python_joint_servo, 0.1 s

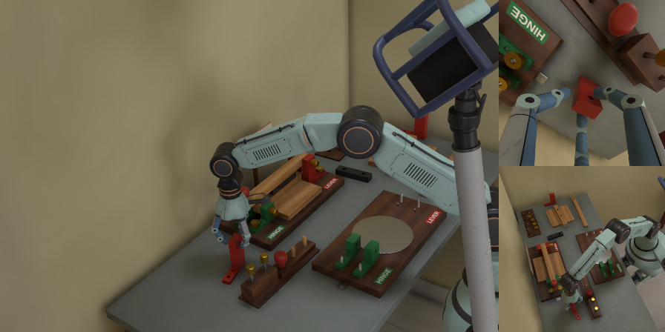R joints -25 40 62 -5 68 -77, 553 258 94, 0 0 -100, -22 98 0, 41, tips 0 -29 147, 24 14 147, -25 14 146. Torso joints 181. Base. Camera -385 1229 1150, 57 -64 -52, -78 -62 -9
arm.servo_j([-0.431, 0.698, 1.083, -0.082, 1.193, -1.338])
arm.gripper.move(0.041)
arm.move_thumb(0.000, -0.029, 0.147)
arm.move_index(0.024, 0.014, 0.147)
arm.move_middle(-0.025, 0.014, 0.146)
torso.move(0.181)
base.move(0.000, 0.000, 0.000)

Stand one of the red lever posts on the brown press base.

arm.gripper.move(0.032)
arm.move_thumb(0.000, -0.024, 0.147)
arm.move_index(0.020, 0.011, 0.147)
arm.move_middle(-0.021, 0.013, 0.146)
